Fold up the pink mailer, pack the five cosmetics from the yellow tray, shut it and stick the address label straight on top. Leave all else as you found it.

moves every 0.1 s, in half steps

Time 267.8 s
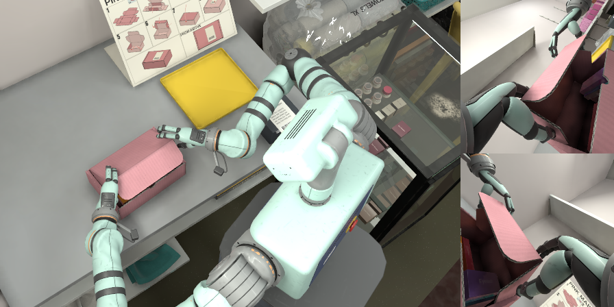C560 R484832446435571528428431505064t513500605i518576606m503578605e571804494 L445840414482570569493569428054t512494605i518426605m504427605e471821297

R498422487485500481500t500491499i500511498m500509500e476446509 L502496501
R467456465467500458500t500493499i500510499e440448490 Li500502501
R445484447453500443500e417446476 L499498497
R439496441446500437500e416442468 L497498497499502502500i501502500
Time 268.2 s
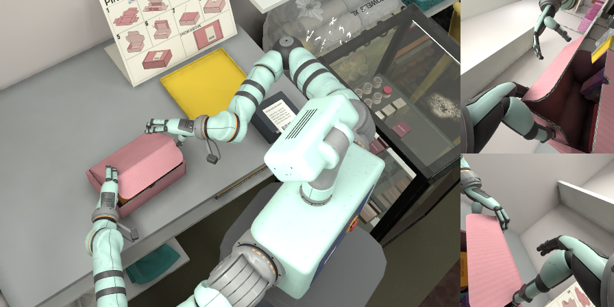C560 R478823439457590510412456518080t513492604i518587605m503586605e560792493 L445840413482570569493569428054t512494605i517426606m504427605e471821297

R441504442446500437500t499500500i500499500 Lt501498500i501500500
R444508445451500443500 Lt501492500i500504500m500503500
R453520456463500457500t500501500 L503496499t501486499i499509500m500505500
R468536469481500480500 Lt501486499i499510500
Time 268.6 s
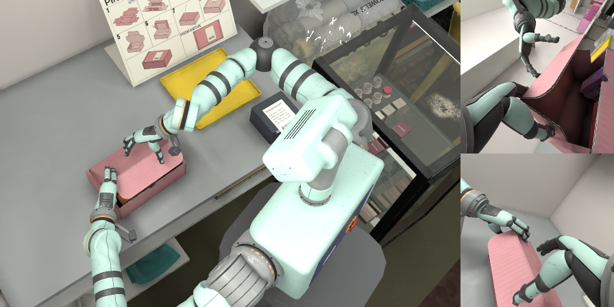C560 R466826426497597476403504525080t512492604i518586605m503587605e544785483 L444840413482570569492569428049t512489605i518426606m504430605e471821297

R482544484494500500500t500506500i500495500m500495500 Lt501491499m500505500
R493540496502500515500 Lt501497500m500504500
R501530503506500527500t500510500i500490500m500490500 Lt501500500i500506500
R507522504508500534500i500499500m500488500
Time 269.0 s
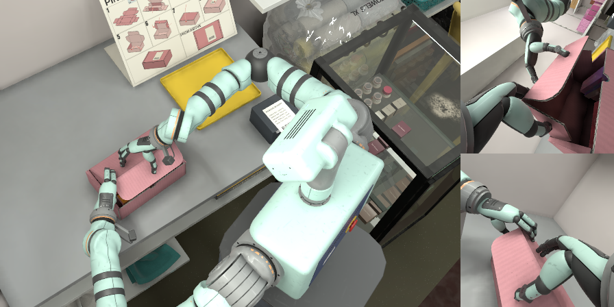C560 R463834424493597475403499525073t513496604i518582605m503583605e544794481 L444840413482570569492569428039t512484604i517430606m504434605e471821297

R508518509510500536500t500508500m500493500 L504498501m500501500
R509516511508500536500t500501500m500495500 L504498501498500499500t501499500
R509514511506500535500t500509501i500492501m500499500 Lt501499500
R509512511504500533500t499508501 Lt501500500
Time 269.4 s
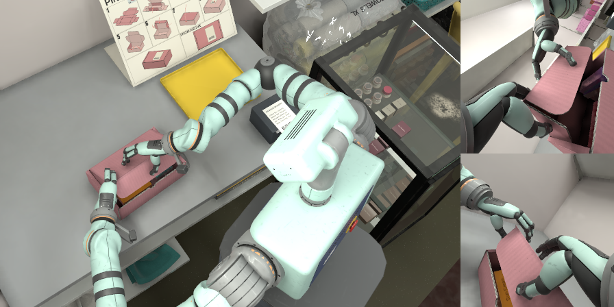C560 R464838426465592481408469524062t515502604i518580605m503573605e552805483 L444840413483571569492568427039t512485604i517432606m504436605e471821297

R508510509505500525500t498509501i500492500 Li500501499
R505506506t498507500i500495500m500499500
R503504503501500504500t498506500i500496500m500498500 L502496501
Ri500495500m500497500
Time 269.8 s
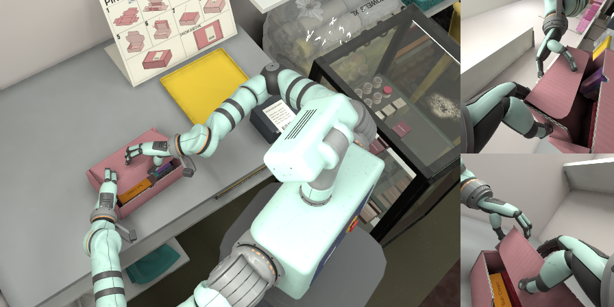C560 R464839427455588482412459523051t514509605i518573606m503573605e556810483 L444840413483571568492568427040t512487604i517433605m504436605e471821297

Rt499505500m500497500
Ri500494500
Rt499506500m500498500
hold
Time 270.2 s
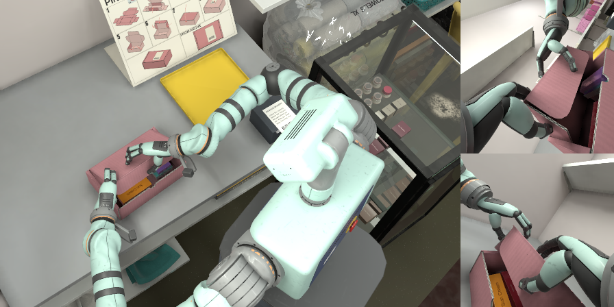C560 R464839427455587482412459523049t514509605i518572606m503570605e556810483 L444840413483571568492568427040t512487604i517433605m504436605e471821297

R504504501501500504500i500494500m500498500 L497488497497494497500e483472495
R507512498501500509500 L491472489494486492500e479456487
R509520497502500513500t500502500i500497500m500499500 L472460481490474486500t501503500i501499500m500496500e507500492
R512524495504498516500t500499500i500501500m500501500 L443452474485460481500t500508500i501494500m500492500e525542506
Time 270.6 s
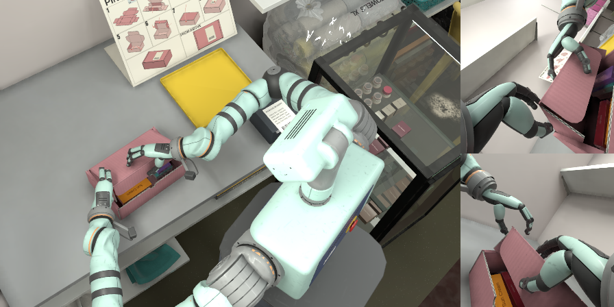C560 R464841426449585483414453523048t514510605i518572606m503570605e559814482 L441835411480575563504565424040t513486604i517433605m504435605e469817295

R514526494502498513500t500499500 L419456464482450476500e514538517
R512524495501500511500 L407462461482446476500e495512524
R513520498501502504500t499500500i499500500m500500499 L425470471487458481500e487498523
R521514498499506496500t499499500i500501500m500501500 L461482484493478489500
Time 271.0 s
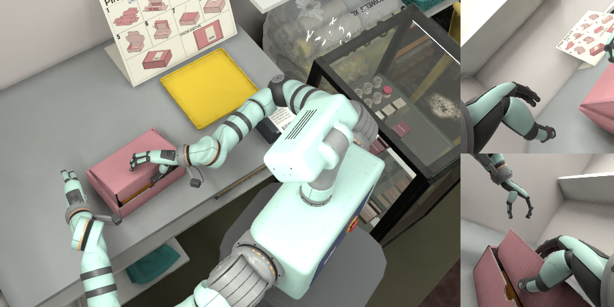C560 R466845425443581484418447522052t516508605i518574606m504573605e563821481 L423828402475585546540552425053t512493604i518427605m504428605e469820299

R532508499498512487500t498496500i500504500m500503500 L489494495495492496500
R541500502496516480500t498498500i500502500m500501500e504504499
R539498502495512475500t498492500i500507500m500505500e497494503
R531502501494504471500i499509499m499506500
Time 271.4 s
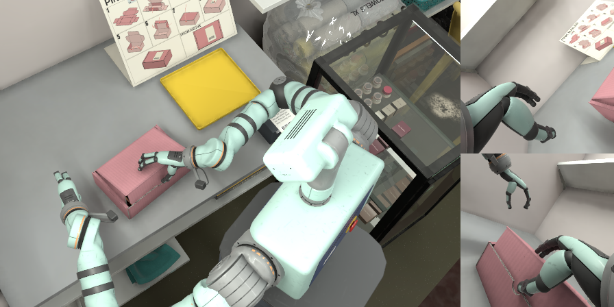C560 R474846425453587486414459531063t514504605i518579605m504579605e564822480 L421827402475587543544550425054t512494604i518427605m504428605e469820299

R521506498494498471500i499508499
R513506498494496471500
R511508499494494473500i500498500 L502496501
R508510500493494475500t500499500i500495501m499495501
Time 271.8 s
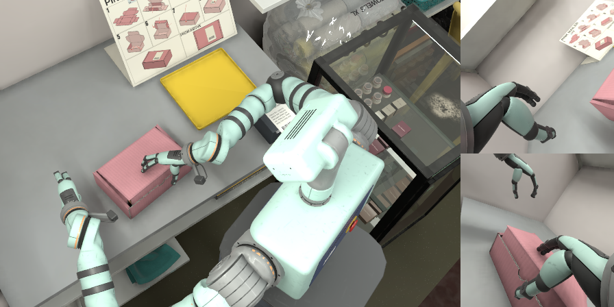C560 R477849425473594481407479530076t513498605i517586605m504588605e561817482 L421827402475587543544550425054t512494604i518427605m504428605e469820300

R506512500494496479500m499493501
R504514499496496486500m499492501
R504516499499496491500m499492501
R502518501m500492501
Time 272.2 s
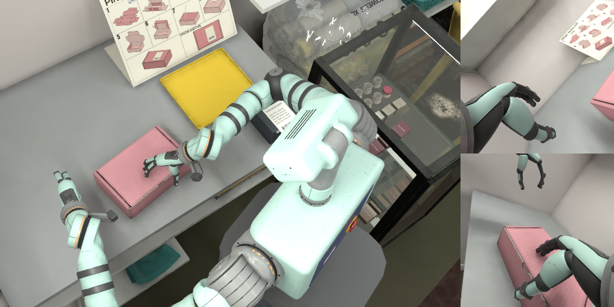C560 R478852424484596478404491527073t513497605i517582606m503584605e559815482 L421827402475587543544550425054t512494604i518427605m504428605e469820299

R502512501
R504508499m500494501
R503486499
R503454499m499493501e484468510
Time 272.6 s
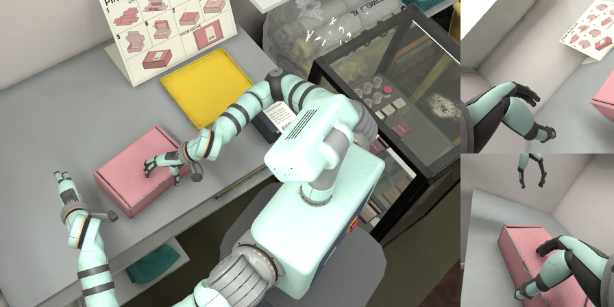C560 R478852424484596478404490527073t513497605i517582606m504583605e559815482 L421827402475587543544550425054t512494604i518427605m504428605e469820300

R502434501m500499501
R504436499m500503500
R504454499
Rm500503499
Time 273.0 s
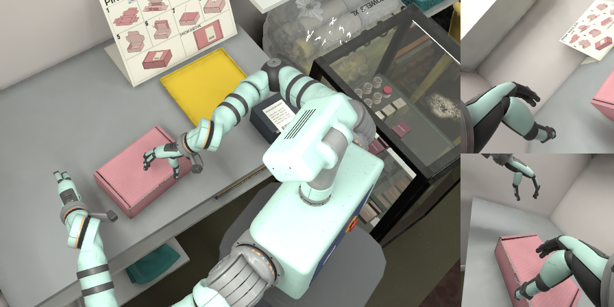C560 R478840424485596478404491527071t513497605i517582606m503580606e556807485 L421827402475587543544550425054t512494604i518427605m504428605e469820299

R502494501
hold
hold
hold
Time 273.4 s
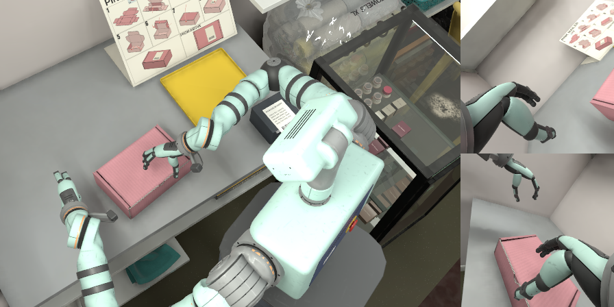C560 R478839424485596478404491527072t513497605i517582606m503582605e556807485 L421827402475587543544550425054t512494604i518427605m504428605e469820299

hold
R504496501
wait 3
B497502495
B489508483
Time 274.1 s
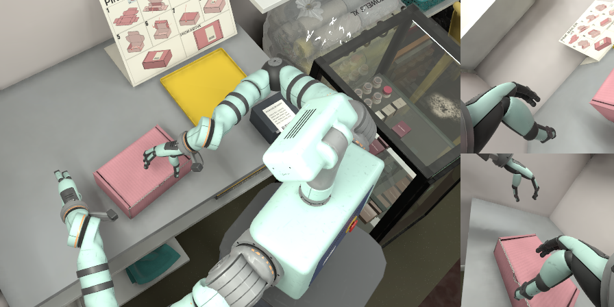C560 R479839425485596478404492528072t513497605i517582606m503582605e557807484 L422828403475587543543550425054t512494604i518427605m504428605e469820299

B478517468
R507492492500500500500 B468525453
B461530442
R502494488 B456534435
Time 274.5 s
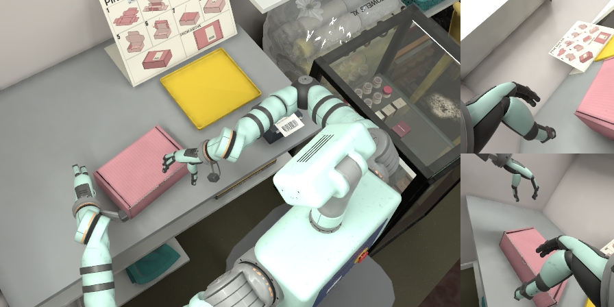C560 R491839421482596479409492540072t513497605i517582606m503582605e576807469 L431827406481587546533550420054t512494604i518427605m504428605e464820297

B455536432
B456535434
B460532440
B467526449
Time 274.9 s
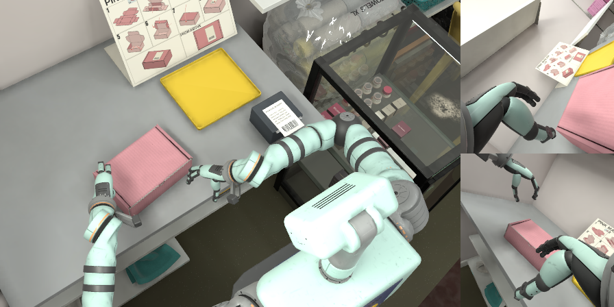C560 R507839411479596483418492557072t513497605i517582606m503582605e600807442 L446827408490587549516550415054t512494604i518427605m504428605e456820297

B476519463
B486511479
hold
hold
